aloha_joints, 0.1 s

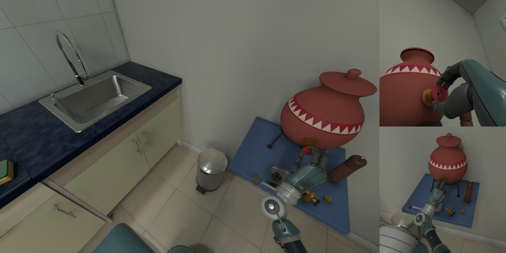R joints 16 28 -46 101 -95 -66 134, 588 -126 174, 100 0 0, 0 -42 91, 29, tips 16 23 125, 24 67 126, 6 66 125, -10 42 56, -22 41 51. Torso joints 593. Base. Camera 119 43 597, 58 40 -71, 57 -82 0
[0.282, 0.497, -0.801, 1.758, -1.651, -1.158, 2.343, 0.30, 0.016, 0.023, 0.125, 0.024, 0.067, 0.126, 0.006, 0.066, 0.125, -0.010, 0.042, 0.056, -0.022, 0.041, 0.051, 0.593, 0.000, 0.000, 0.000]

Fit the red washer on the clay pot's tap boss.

[0.292, 0.492, -0.799, 1.744, -1.648, -1.152, 2.348, 0.14, 0.016, 0.033, 0.123, 0.023, 0.060, 0.124, 0.006, 0.063, 0.124, -0.011, 0.043, 0.056, -0.021, 0.041, 0.051, 0.594, 0.000, 0.000, 0.000]
